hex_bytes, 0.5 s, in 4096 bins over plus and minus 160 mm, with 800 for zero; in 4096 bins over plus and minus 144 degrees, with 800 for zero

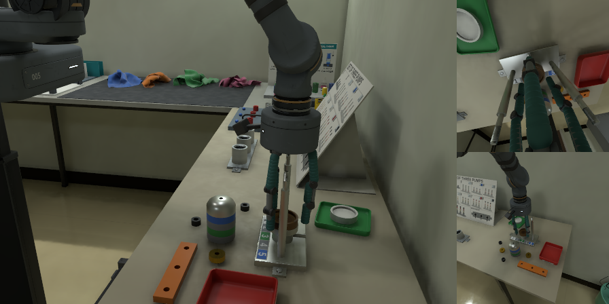R 106 364 632, -1 100 0, 34 0 -94, 66. Base. Camera 429, 0 36 93, 100 -1 0

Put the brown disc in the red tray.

8008008298008008009B1800800800
